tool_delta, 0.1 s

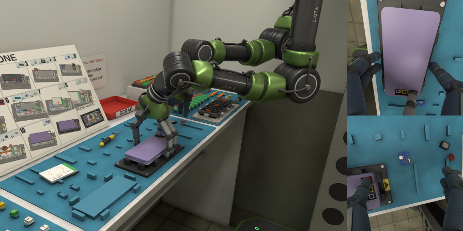R 15 365 917, -12 95 28, 52 -18 84, 126, tips 0 -74 146, 12 74 147, -12 74 147. L -36 390 789, 2 100 -1, -88 2 48, 88, tips 0 53 146, 12 -52 147, -12 -52 147. Base. Camera 425, 2 35 94, 100 -6 0

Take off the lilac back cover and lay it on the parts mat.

R499500506498500500500t500499500i500500500m500500500 L501501501500500500501t500500500i500500500m500500500 B500500500
